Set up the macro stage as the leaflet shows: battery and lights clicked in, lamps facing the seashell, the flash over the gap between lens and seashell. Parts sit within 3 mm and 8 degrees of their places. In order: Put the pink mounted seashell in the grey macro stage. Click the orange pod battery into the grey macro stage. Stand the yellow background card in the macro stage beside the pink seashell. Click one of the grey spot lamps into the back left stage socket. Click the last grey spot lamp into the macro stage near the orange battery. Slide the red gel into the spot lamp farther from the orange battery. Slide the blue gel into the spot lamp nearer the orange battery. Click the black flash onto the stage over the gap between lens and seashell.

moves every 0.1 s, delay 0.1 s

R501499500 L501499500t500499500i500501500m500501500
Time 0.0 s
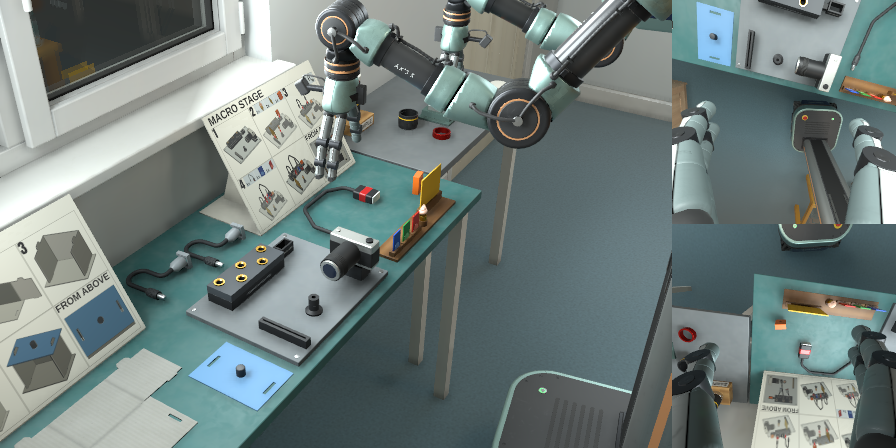C533 R570681665500600500462500408126t500425646i512574647m488574647e641644635 L506665553500600500538500592126t500575645i512426647m488426647e576634527

L503508498501501502500t500491500i500509500m500509500
L505521496502502506500t500488500i500512500m500512500
L513531492502504505500t500489500i500511500m500511500
L522533489500505501500t500491500i500511500m500511500
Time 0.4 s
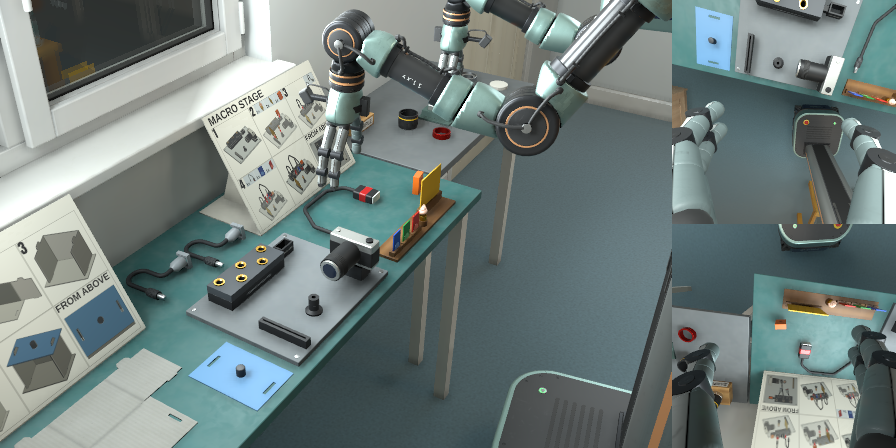C533 R570681665500600500462500408126t500425646i512574647m488574647e641644635 L507672552495600502540500592113t500566646i512436647m488436647e579636524

L524528488498504498500t500493500i500511500m500511500
L522522490498504496500t500494500i500511500m500511500
L515513494498503497500t500494500i500511500m500511500
L507506498499501498500t500494500i500511500m500511500
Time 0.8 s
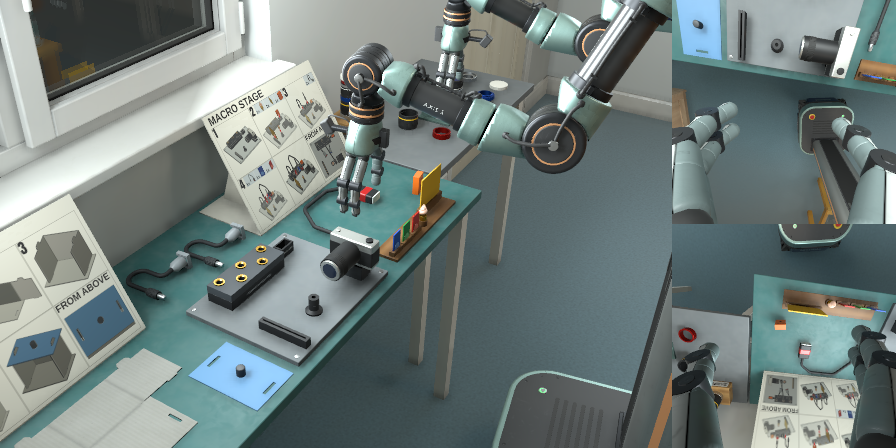C533 R570681665500600500462500408126t500425646i512574647m488574647e641644635 L516683547499600500546500589092t500557646i512448647m488448647e589641519

Lt500493500i500511500m500511500
Lt500492500i500512500m500512500
Lt500491500i500512500m500512500
Lt500491500i500512500m500512500
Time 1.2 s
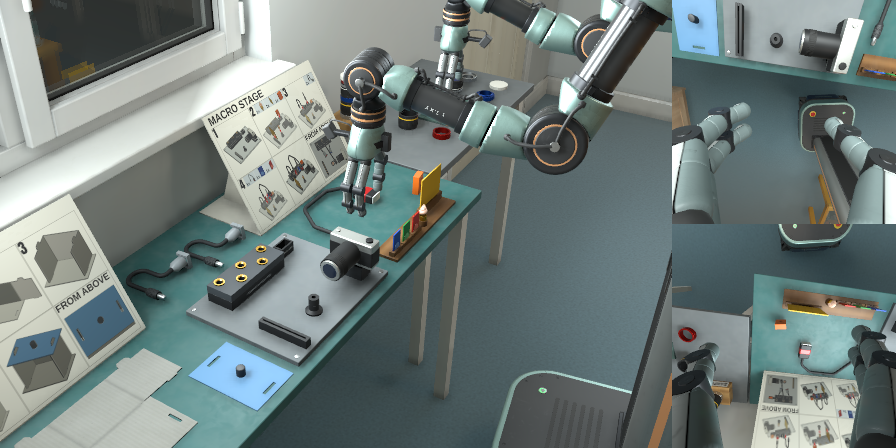C533 R570681665500600500462500408126t500425646i512574647m488574647e641644635 L517684547500600500546500589071t500549646i512461647m488461647e590641519

L502498500t500491500i500505500m500505500
L502497500t500491500i500505500m500505500
Lt500489500
Lt500497499i500505499m500505499
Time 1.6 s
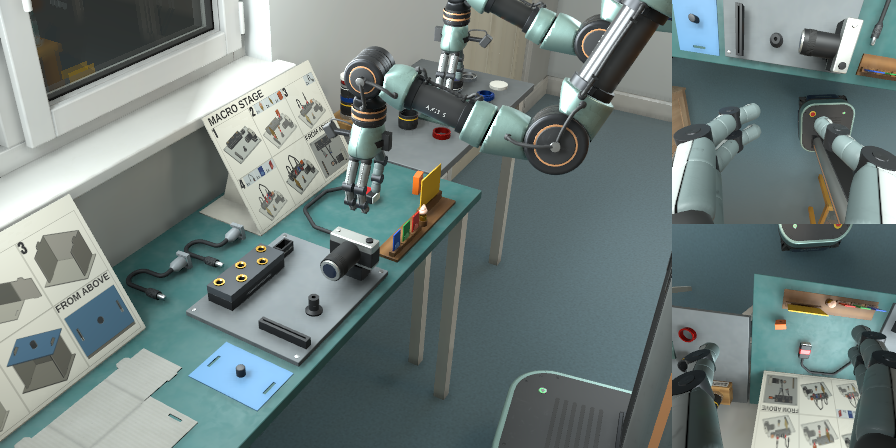C533 R570681665500600500462500408126t500425646i512574647m488574647e641644635 L517684547500600500546500589052t500538646i512469647m488469647e590641519

Lt500489497i500511497m500511497
Lt500497499i500501499m500501499
Lt500490498i500505499m500505499 B500500499
Lt500500501i500494501m500494501 B500500494
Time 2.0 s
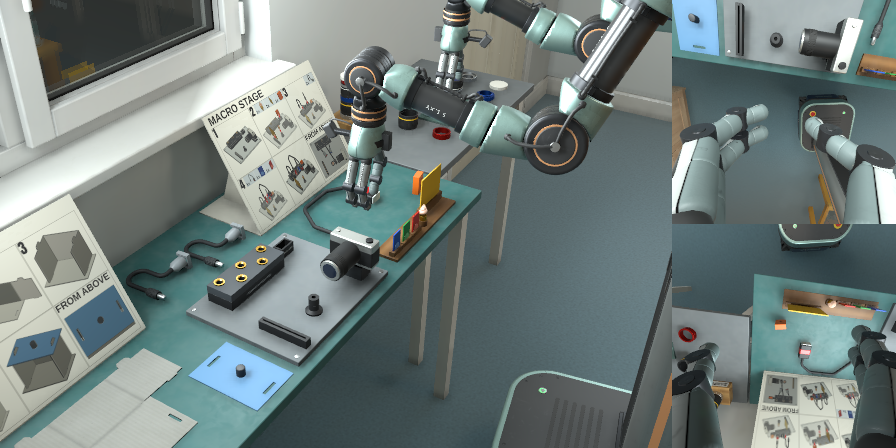C533 R570681665500600500462500408126t500425646i512574647m488574647e641644635 L517684547500600500546500589037t500530644i512476645m488476645e590641519

Lt500501501 B500501485
Li500495501m500495501 B499502475
B499503465
B499504456
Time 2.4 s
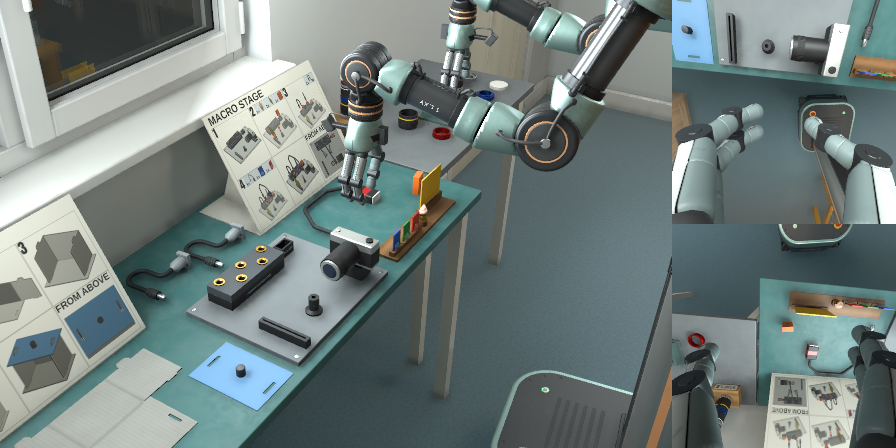C533 R575681669500600500457500410126t500425646i512574647m488574647e643644636 L515684554500600500551500586041t500530645i512472646m488472646e587641521

B499505447
B499505440
B499506433
B499506429
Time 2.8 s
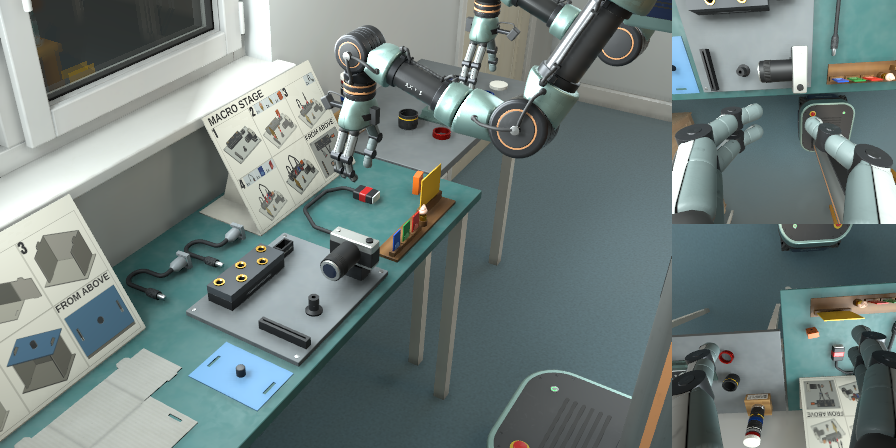C533 R591681680500600500442500418126t500425646i512574647m488574647e653644636 L514684577500600500565500576042t500530645i512471646m488471646e580641532

B498506424
B498506422
B499507420
B499507418
